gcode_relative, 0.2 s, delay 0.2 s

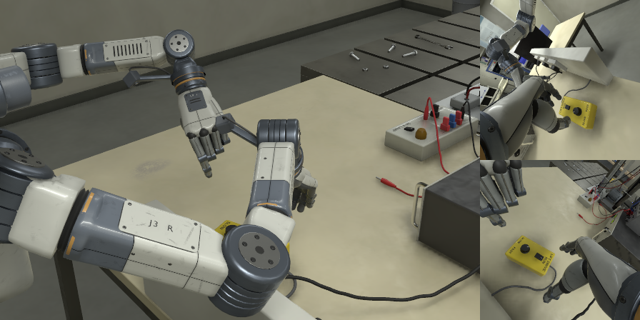R 513 -91 1014, -17 16 -97, 93 34 -11, 96, tips 15 -12 123, 21 102 125, 4 106 125, -13 107 122, -28 103 103. L 490 72 1053, 12 -14 -98, 44 89 -7, 26, tips 15 -18 124, 15 -75 125, 7 -44 74, -10 -40 66, -22 -39 60. Camera -101 -783 1635, 54 69 -48, 78 -63 -2

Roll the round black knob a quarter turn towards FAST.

M2
